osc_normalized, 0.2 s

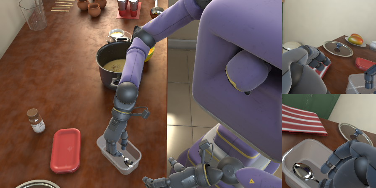R 503 -207 800, -3 21 -98, 99 14 0, 10, tips 16 27 106, 26 53 107, 7 53 107. L 481 -38 864, 5 -82 -57, -100 -6 0, 83, tips 17 11 104, 26 -92 107, 7 -92 107. Camera 768 208 1597, -45 -52 -73, -76 65 0

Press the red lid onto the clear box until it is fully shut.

[0.000, 0.000, 0.000, 0.000, 0.000, 0.000, 0.75, 0.000, 0.000, 0.000, 0.000, 0.000, 0.000, 0.000, 0.000, 0.000, 0.000, 0.000, 0.000, 0.000, 0.000, 0.000, -1.00, 0.000, 0.000, 0.000, 0.000, 0.000, 0.000, 0.000, 0.000, 0.000]
